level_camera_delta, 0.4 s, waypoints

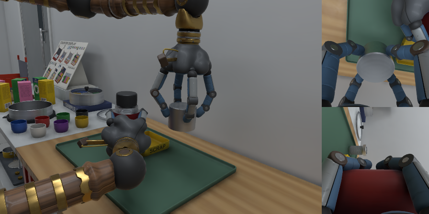R -98 257 721, -13 0 99, 69 -72 9, 24, tips 0 -23 171, 17 -1 170, -2 20 171, -16 1 171. L 67 188 635, -1 100 1, -99 -1 -17, 68, tips 0 44 178, 43 0 178, 0 -44 178, -44 0 178. Camera 370, 1 27 96, 100 -4 0

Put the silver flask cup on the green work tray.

R500503501499500502485t498517490i479519488m519483490r517482490 L527591496500543499486t500475489i464500482m500536482r536500482
